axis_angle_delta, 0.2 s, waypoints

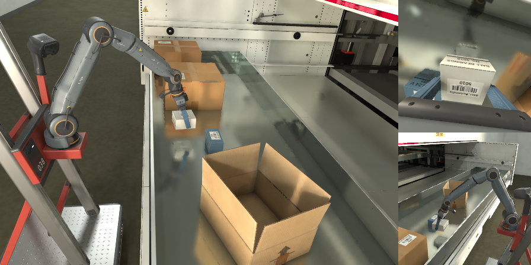R 673 230 89, 29 3 -96, -11 99 0, 110. Camera 485 -1262 899, 15 85 -50, 99 -14 7

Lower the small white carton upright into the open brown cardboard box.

position: 0.5 -2.9 5.0; rotation: -0.01 -0.35 0.94 0.4; gripper: 9.5
